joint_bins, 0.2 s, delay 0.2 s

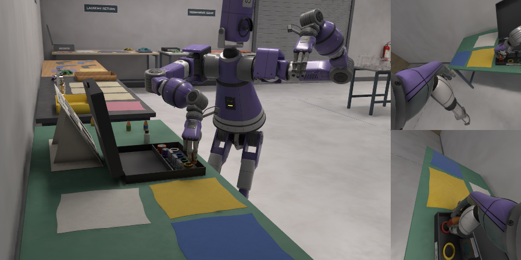R joints 106 15 -94 84 48 -66 67, 594 50 66, 0 0 -100, 98 21 0, 16, tips 15 30 124, 24 62 125, 6 62 125, -10 43 56. L joints 40 91 37 121 98 -102 32, 351 365 383, 0 0 -100, -100 0 0, 96, tips 15 12 123, 21 -106 124, 4 -106 125, -13 -107 122. Torso joints 435. Base. Camera 1854 599 556, -88 -38 -27, -41 91 3

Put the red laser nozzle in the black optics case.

128 128 128 128 128 128 128 4 127 126 129 128 129 129 128 129 128 128 128 128 128 128 128 128 128 128 128 255 128 128 128 128 128 128 128 128 128 128 128 128 128 128 128 128
